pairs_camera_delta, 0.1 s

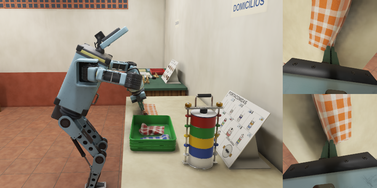R 8 111 1679, 32 91 26, 94 -33 -2, 2. L 2 55 1894, 34 91 26, -94 34 2, 2. Base. Camera 580, 0 -97 -25

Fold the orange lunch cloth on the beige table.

R: position x=-14 y=+12 z=+3 rotation rx=+0.2 ry=+0.6 rz=-2.5 grip=+1 | L: position x=-14 y=+11 z=+2 rotation rx=+0.3 ry=+0.7 rz=-2.9 grip=+1 | base forward=+0 left=+0 turn_left=+0.0
